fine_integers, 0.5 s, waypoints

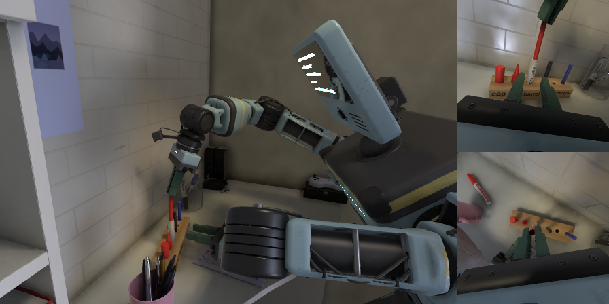R 645 -55 190, 30 18 -93, 52 -85 0, 10. L 579 -35 78, 97 -23 0, -23 -97 0, 30. Base. Camera 438 605 496, 8 -96 -27, -100 -9 3
64538,-5463,18960,-28890,-8096,-5308,988,57895,-3482,7817,20933,-2542,21017,3021,0,0,0

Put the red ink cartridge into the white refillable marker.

64625,-5554,13656,-28917,-8111,-5192,702,57934,-3492,7795,20939,-2543,21010,3021,1,0,0
